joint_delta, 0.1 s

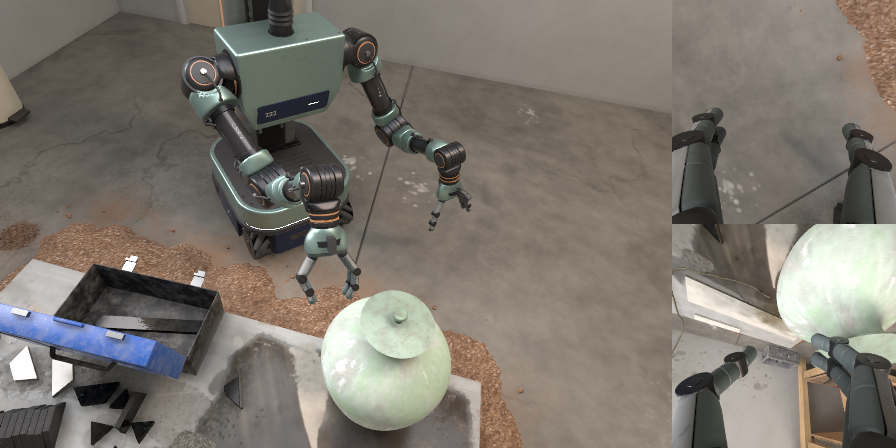R joints 49 -13 87 -23 -102 -83, 695 -199 480, 55 -18 -82, 22 97 -7, 60, tips 0 -39 145, 12 38 146, -12 38 146. L joints 10 24 107 16 -103 96, 498 379 248, 22 14 -96, 5 -99 -14, 126, tips 0 75 145, 12 -74 147, -12 -74 147. Torso joints 102. Camera 1087 -469 1226, -55 38 -74, 50 86 6

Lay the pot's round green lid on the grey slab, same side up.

R576492402553519459501t500500500i500501500m500500500 L500500500501500500500
